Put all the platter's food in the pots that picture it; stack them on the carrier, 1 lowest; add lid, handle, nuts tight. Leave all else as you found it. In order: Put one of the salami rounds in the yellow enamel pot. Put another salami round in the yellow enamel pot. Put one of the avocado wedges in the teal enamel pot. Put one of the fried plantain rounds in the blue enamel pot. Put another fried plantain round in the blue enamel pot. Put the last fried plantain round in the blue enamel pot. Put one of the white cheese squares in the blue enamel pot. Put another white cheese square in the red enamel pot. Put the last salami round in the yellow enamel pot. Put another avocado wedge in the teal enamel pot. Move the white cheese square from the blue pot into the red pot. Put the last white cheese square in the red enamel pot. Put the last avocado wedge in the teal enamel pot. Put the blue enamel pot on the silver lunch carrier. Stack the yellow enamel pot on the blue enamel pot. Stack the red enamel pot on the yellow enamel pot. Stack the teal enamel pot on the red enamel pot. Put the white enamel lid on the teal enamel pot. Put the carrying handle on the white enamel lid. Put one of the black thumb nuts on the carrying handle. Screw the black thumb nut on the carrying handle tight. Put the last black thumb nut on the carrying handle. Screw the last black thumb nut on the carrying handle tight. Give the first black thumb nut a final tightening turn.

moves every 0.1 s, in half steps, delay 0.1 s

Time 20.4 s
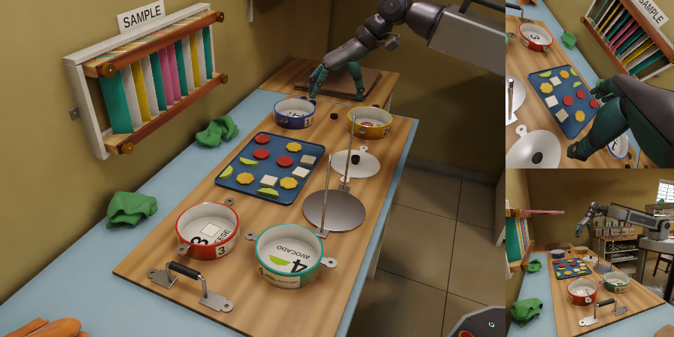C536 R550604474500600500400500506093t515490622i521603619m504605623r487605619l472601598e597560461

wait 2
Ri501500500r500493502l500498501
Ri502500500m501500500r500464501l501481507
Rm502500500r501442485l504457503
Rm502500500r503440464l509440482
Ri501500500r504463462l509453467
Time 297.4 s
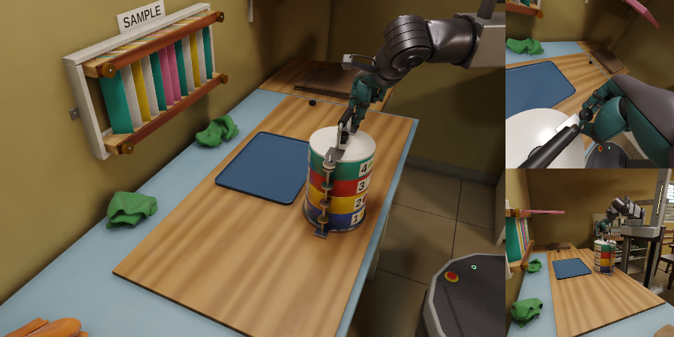C536 R556603443486599500505500600018t514530622i524563623m505563622r492528566l483531557e590555420

Rt503507498i499497499m501498499r500500498
Rt501503500i500499500m500499500r500501500
R497500503500494500500t499500500i501500500m499500500r500500501
R496500504500456500500t500499500i500501500m499500500
R495500507499412499500m500501500
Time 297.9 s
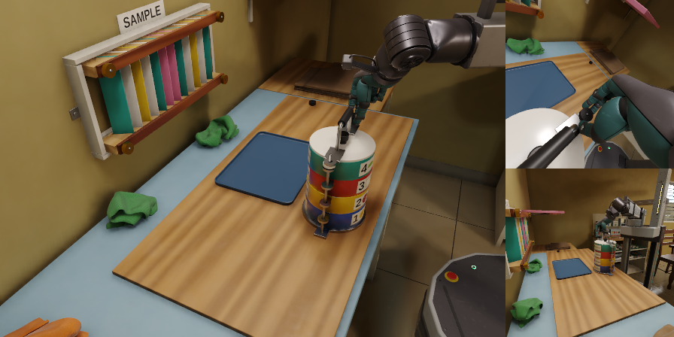C536 R556603443486599500504500600020t514528622i524564623m506563623r492529565l483531557e590555421

R498500507499388499500i500502500m500501500
R500500506500382500500t500499500i500503500m500503500
R498498504499382501500t500497500i500504500m500504500
R497498503497384503500
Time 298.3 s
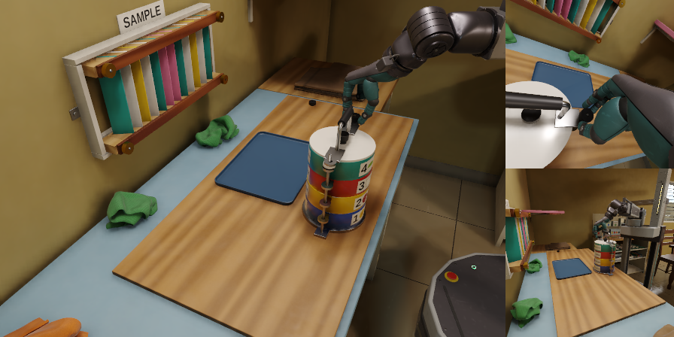C536 R556603444492599490427501568024t514526622i524566623m505566623r492528566l483531557e608555437

R496500504497384503500t500499500i500502500m500502500r500500503l500500502
R496500504499384501500t501504500i500497500m501499500r499503512l499501514
R494500503499382501500m501498500
R494500500496386501500t501508498i499496499m501497499r499502506l499501509
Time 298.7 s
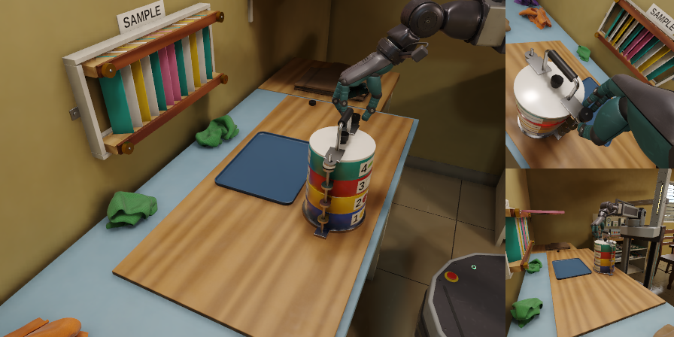C536 R556603444503599488401501489025t515526622i524567623m506567623r492530574l483531565e604555457

R496500501496424501500t500502500i500498500m500499500r500501502l500501503
R497500503497474500500t500501500
R500500500499536499500t500509497i500494499m500497499r500500498l501500499
R501502501499588499500t501517494i499490497m500492497r500499496l501499497
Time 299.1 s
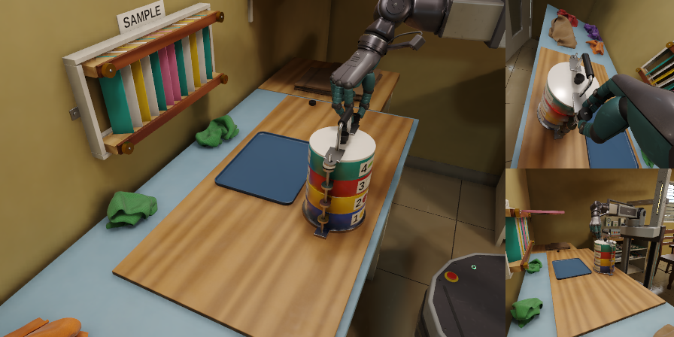C536 R555603444507599488413500451022t515529622i524565623m506566623r491531578l482532570e600555461

R504500502500612500500t502519493i498490497m500492497l502499496
R503500500500614500500t504516495i498490498r500499496l502499496
R500500500501616501500r500499496l502500496
R499500499503618500500m499496499r500499496l501499496
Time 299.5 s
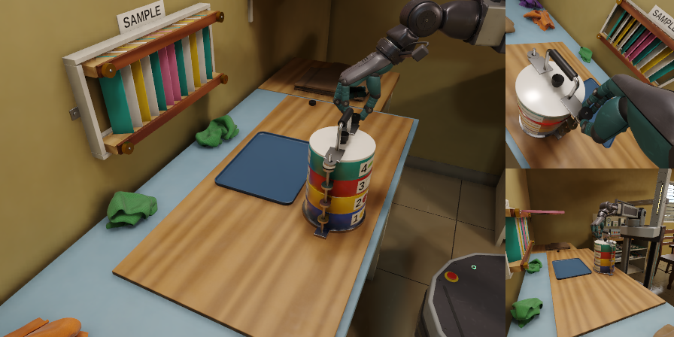C536 R556603444499599486402501518016t513532621i524564623m506562621r492530575l483531566e609556449

R499500499503620500500t505512496i498492498m500498499r500499496l501499496
R499500499503620500500t505509497i499495499m500499500r500499496l500500497
R497500500503620500500t505507498i499496499m500501500r500499496l500500498
R497498500503616500500t504506498i499497499
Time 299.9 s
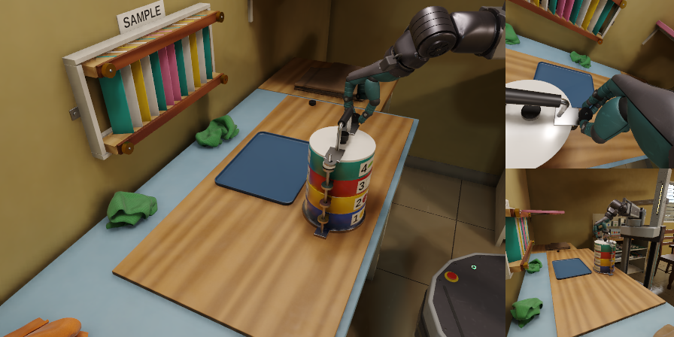C536 R556603444487599493460501592017t513530622i524563623m506562621r492529570l484530560e599555425

R496498501503580500500t502503500i500499500r500500499
R496500501501530499500t500501500i500501500m500499500r500501502l500500501
R497500505500468497500t501500500m501500500
R497500505499416499500i500501500m500501500
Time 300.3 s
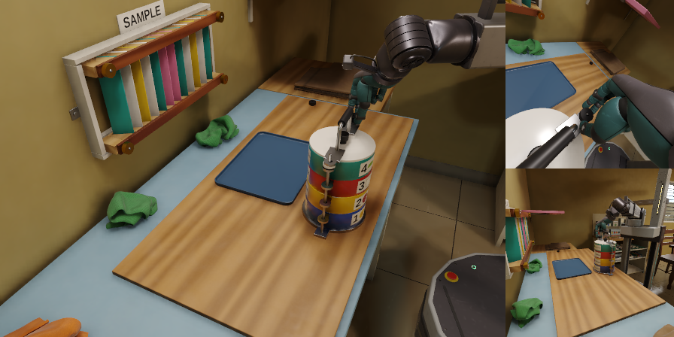C536 R556603443486599500501500600020t512529622i524564623m506563622r492529570l483530560e592555422

R497500505499390499500t501500500i500501500
R497500505500382500500t499499499i500503500m500503500
R497500505499382501500t499497499i500504500m500504500
R498500504499384501500m500502500
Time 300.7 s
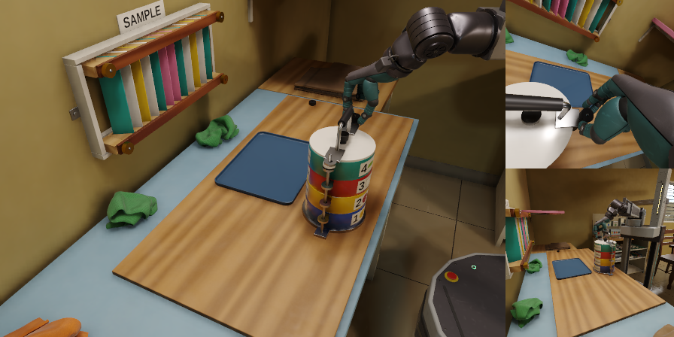C536 R555603444491599491436501577023t514527622i524566623m506565622r492530571l483530560e605555432

R497498503499384501500t500499500i500503500m500501500r500500502l500500504
R494498503497382503500t502501501i500497500m500502501r499502507l499503511
R494500503496382501500t502505501i500495500m500498501
R494502503497386500500l499502506
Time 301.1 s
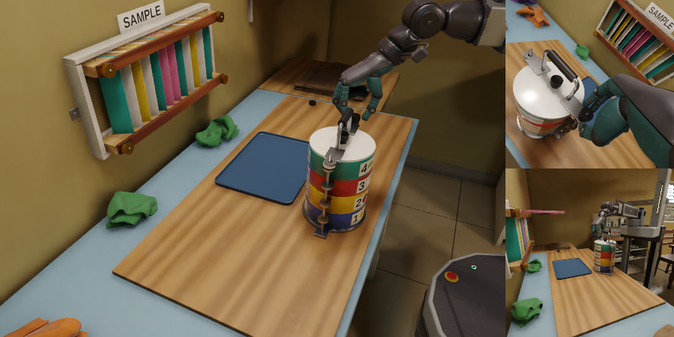C536 R556603444502599487400501491027t514526622i524567623m506568622r491531576l483531567e605555457

R496500501496420501500t501504500m500496501
Rt501504498i500496499m500500499
R500500500499530499500t500510496i499493498m500498498r500499496l501500497
R501502501500584497500t500512496i499492498m500497498l502499496
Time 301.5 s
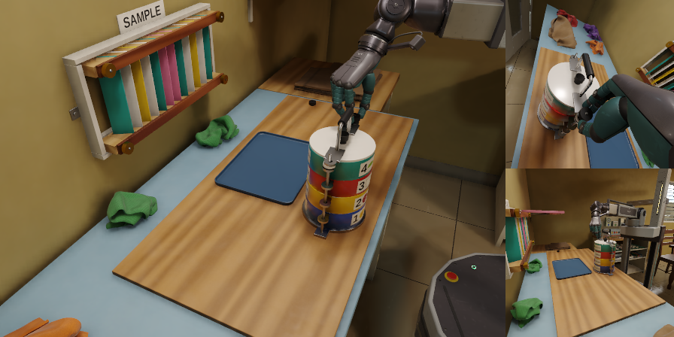C536 R555603444507599488415500448021t516529622i524565623m506565623r491532578l482532570e598555463

R501500501500610500500t501515495i498492498m500495498r500499496
R501498501501614501500t503518494i498489498m500493498r500499496l501499496
R501500501501614501500t504518493r500499496l501499496
R500500500501616501500t504518493i498488497r500499496l501499496
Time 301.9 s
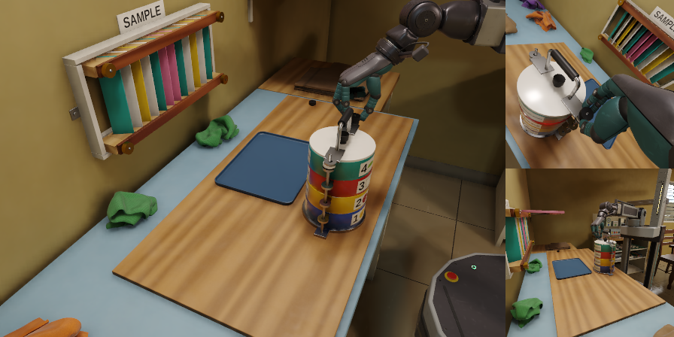C536 R556603444497599486404501526017t514531621i524564623m506564622r491530574l483531564e610556444

R500500500503618500500t504516495i498490498r500499496l501500496
R499500501501620499500t504513496i498491498m500496498r500499496
R499498501501620499500t503511497i499493499m500497499r500499496l500500498
R499498501501618499500t503510497i499494499m500499500r500499496l500500498
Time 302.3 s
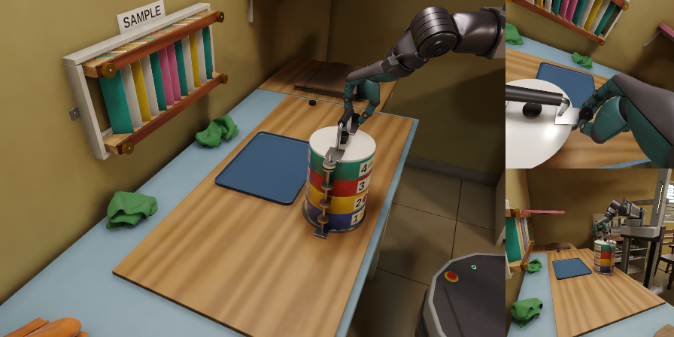C536 R556603444487599493458501591018t515530622i524562623m506563621r491529569l484530559e599555426

R499498501504584499500t503508498i499496499r500500496
R499498501503538497500t503507498i499497499m500501500r500500496
Rt504506499i499498500l501501501
Rt503505499r500501499l500501503
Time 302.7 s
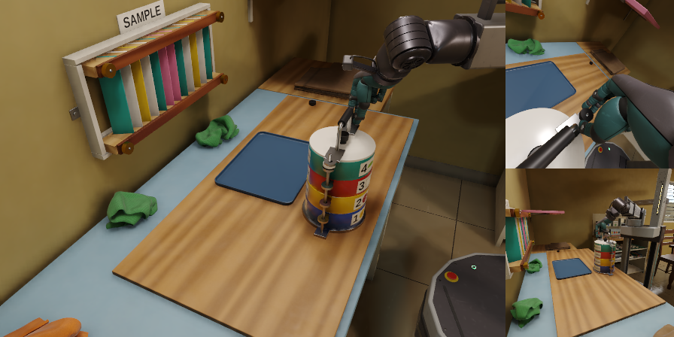C536 R556603443486599501506500600019t514529622i524562623m506564622r492529566l483530557e589555420

Rt503504499r500501501l500500502
Rt501502499i500499500
R497500503500498500500t499500500i501500500r500499499l500500499
R498500504500464500500i500501500m500501500
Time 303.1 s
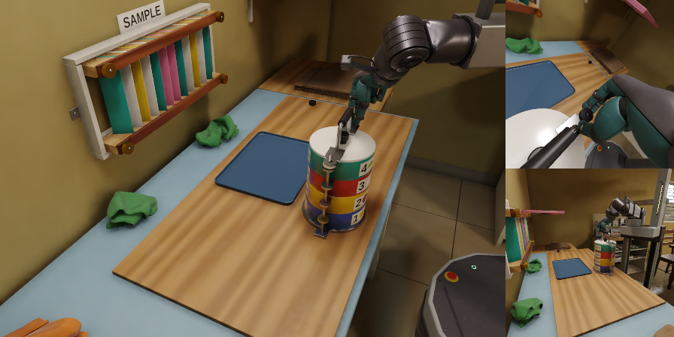C536 R556603444486599501505500600021t515528622i524563623m506564622r492529567l483531558e589555420

R497500505500418500500t500499500
R500500506497390500500i500502500m500502500
R500498506499384501500t500499499i500503500m500503500
R498498504499382501500t500497499i500504500m500503500
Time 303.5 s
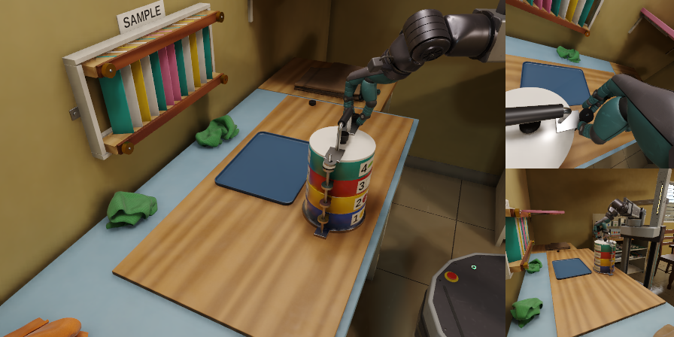C536 R556603444490599491439501579024t515527622i524565623m506567622r492528566l483531557e605555432

R497500503499382501500t500498500i500504500r500501502l500500502
R496500504499382501500i500504500m500501501r500500503l500500505
R496500504497382503500t500501500i500499500m500502501r500502510l500501512
R494500503497382503500t500505500i500495500m500498501r499502510l500502511
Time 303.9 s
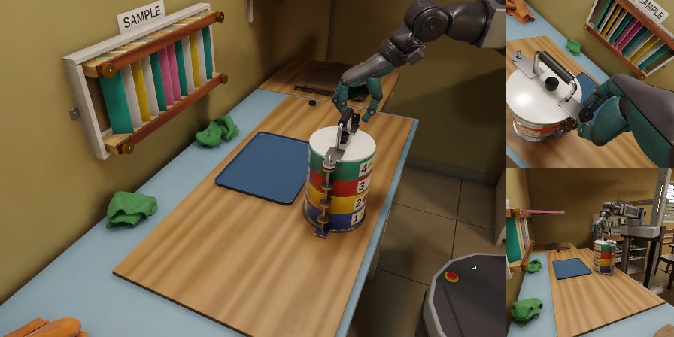C536 R556603444501599487400502503029t515525622i524569623m506569623r492529571l483531563e607555452

R494500503497384503500t500506500m500496500
R496498501497416503500m500495500
R497498500497462500500t500503499i499496499m500499499
R500500500499524499500t501510496i499492498m500497498r500499497l500499499
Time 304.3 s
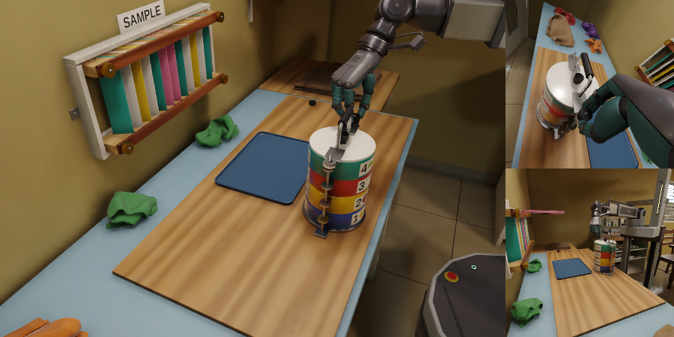C536 R555603444507599489415500447021t515529622i524565623m506565623r491531579l482533570e598555463

R501502501499580499500t502516494i498489497m500494497r501499496l501499496
R504500502500610500500t502518494m499493498r501499496
R501498501501614501500t504518493i498489497r500499496l502500496
R500500500501614501500i498487497m500494498r500499496l501500496
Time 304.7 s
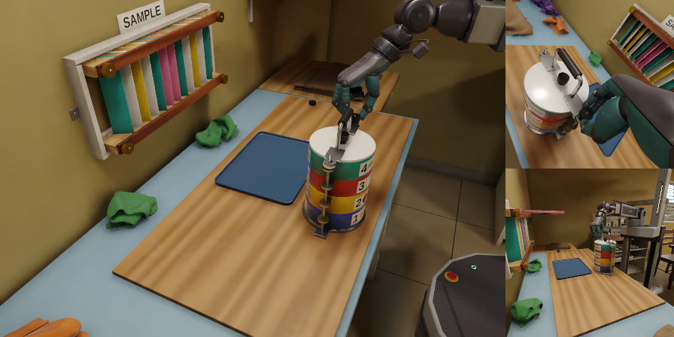C536 R556603444499599486401501514016t513532621i524564623m506562621r492530574l483532565e609556450

R500500500501618501500t505517494r500499496
R500498500503620500500t505516494i498488497m500495498r500499496l501499496
R497498500503620500500t505514495i498489497m500496498r500499496l501500496
R497500500503620500500t505513496i499491498m500497499r500499496l500500496
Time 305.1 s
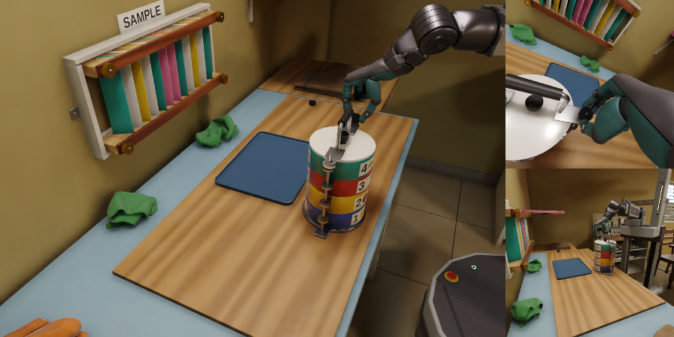C536 R556603444489599491447501585016t513531621i524563623m506562621r492529570l484531560e604555430

R497498500503618500500t505511497i499493499m500499500l500500498
R497498500503588500500t502506499i499497500r500500499l500499500
Rt500501500i499500500m500500499r500501502l500500502
R496498504501480499500t501500500i500501500m500500499
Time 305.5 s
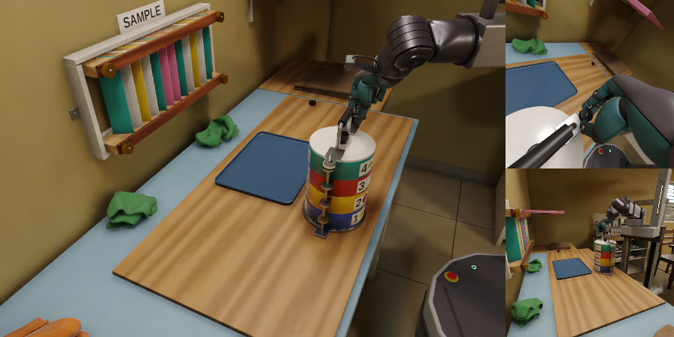C536 R556603443485599500504500600018t512530621i524563623m506562622r492528568l483531558e591556421

R497500505500424497500t501500500i500501500m500501500
R497500505499394499500t501500499i500502500m500501500
R497500505499384501500t500499499i500502500m500502500
R497500505499382501500t500498499i500503500m500503500
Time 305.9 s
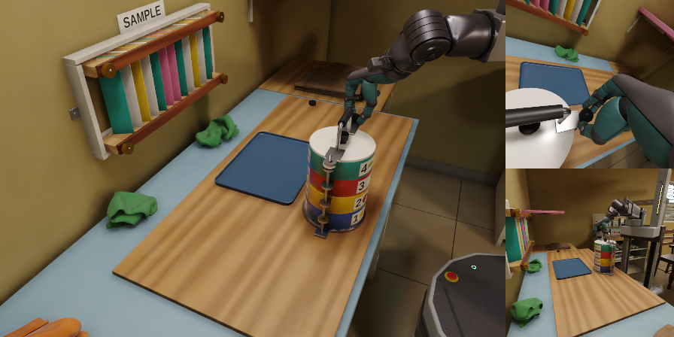C536 R556603444490599491440501580023t513527621i524565623m506564621r492529570l483531560e605555431

R498500504499384501500
R497498503499384501500i500503500r500500502l500500502
R494498503499384501500t502499501i500501500m500504502r499502506l499500508
R494500503497382503500t502503501i500496500m500500502r499502508l499501510
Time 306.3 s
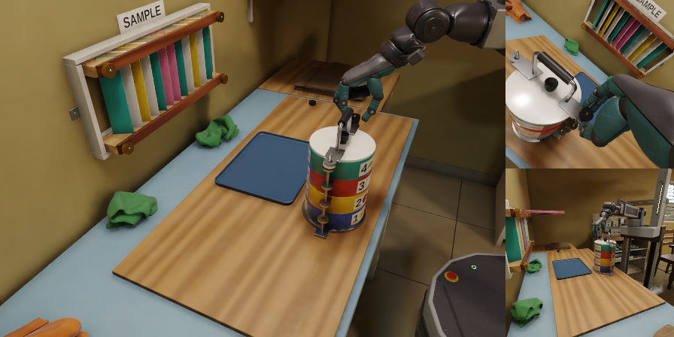C536 R556603444501599487400501506027t514526621i524568623m506567622r492529573l483531563e608555451

R494502503496382501500m500498501
R494500503496412501500t501505500m500496500r500501502
R496500501497458500500t500502499i500497499m500499499
R500500500499518499500t500509498i499494499m500497499r500500497l500500499
